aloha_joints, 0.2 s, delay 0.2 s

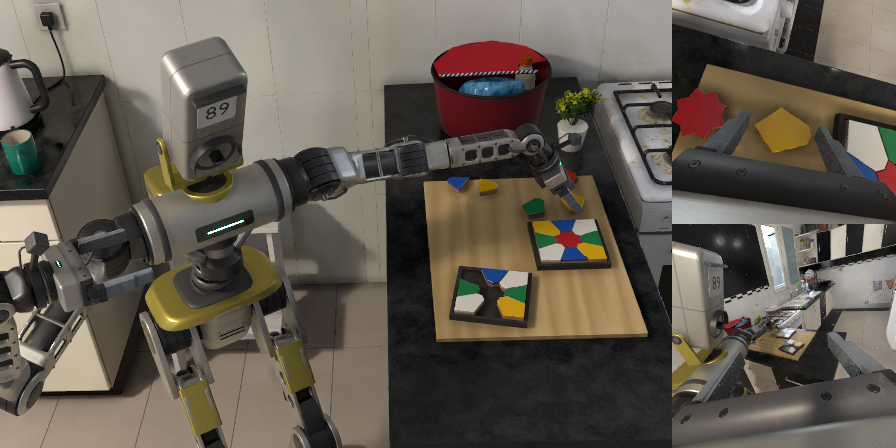R joints 64 49 0 100 -41 88 -21, 334 -217 1314, -4 99 -9, 100 5 3, 110. L joints -38 61 70 46 -120 58 -10, 120 872 859, 28 50 -82, 87 -49 0, 86. Torso joints 381. Base. Camera 1400 -375 2131, -72 34 -61, 47 88 -7
[-0.656, 1.065, 1.215, 0.798, -2.092, 1.014, -0.181, 0.78, 1.120, 0.861, -0.007, 1.743, -0.709, 1.539, -0.373, 1.00, 0.381, 0.000, 0.000, 0.000]

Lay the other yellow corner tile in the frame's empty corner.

[-0.654, 1.065, 1.212, 0.796, -2.091, 1.011, -0.182, 0.57, 1.120, 0.860, -0.007, 1.743, -0.709, 1.539, -0.373, 1.00, 0.381, 0.000, 0.000, 0.000]
